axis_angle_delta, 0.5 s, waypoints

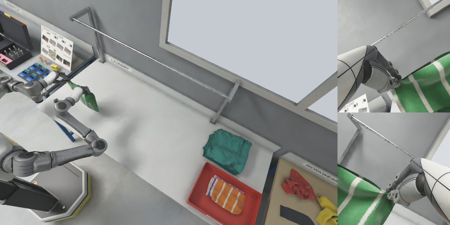R 648 -82 366, 67 11 -73, 73 0 68, 0, tips 17 42 135, 26 54 136, 2 53 134, -11 50 131. L 648 105 367, 67 -10 -73, -74 0 -68, 0, tips 17 -42 135, 26 -55 136, 2 -54 135, -11 -49 131. Base. Camera 185 -933 1461, 50 20 -84, 51 -85 11

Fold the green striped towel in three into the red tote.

right position: -1.1 0.1 5.5; rotation: 0.00 -1.00 0.02 7.6; thumb: 0.6 4.3 -2.5; index: -0.9 -2.5 -1.4; middle: 0.3 -1.1 -0.7; ring: 0.0 0.1 0.1
left position: -1.2 0.1 5.5; rotation: 0.00 -1.00 -0.01 7.5; thumb: 0.6 -4.4 -2.5; index: -0.7 2.7 -1.4; middle: 0.4 1.2 -0.7; ring: 0.0 -0.2 0.1
base: -0.1 0.0 0.0
